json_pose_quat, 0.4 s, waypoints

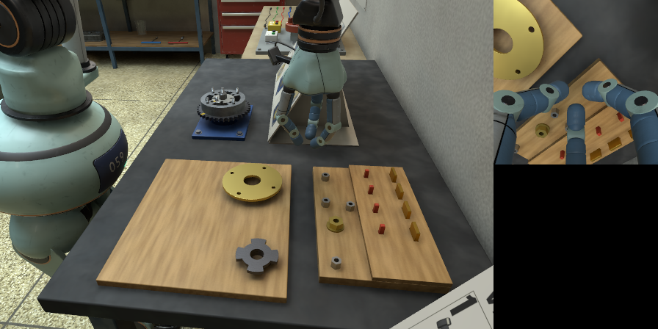R 482 -100 955, -2 1 -100, 97 26 -1, 15, tips 0 -16 147, 14 8 146, -13 8 146. Base. Camera 443 -610 1246, -11 82 -57, 99 11 -3
{"arm": {"position": [0.482, -0.100, 0.955], "rotation": [0.010, -0.608, -0.794, 0.001], "gripper": 0.015, "thumb": [0.000, -0.016, 0.147], "index": [0.014, 0.008, 0.146], "middle": [-0.013, 0.008, 0.146]}, "base": [0.000, 0.000, 0.000]}

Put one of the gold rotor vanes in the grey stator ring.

{"arm": {"position": [0.595, -0.116, 0.943], "rotation": [0.002, -0.821, -0.571, 0.005], "gripper": 0.016, "thumb": [0.000, -0.017, 0.147], "index": [0.013, 0.008, 0.147], "middle": [-0.013, 0.008, 0.147]}}
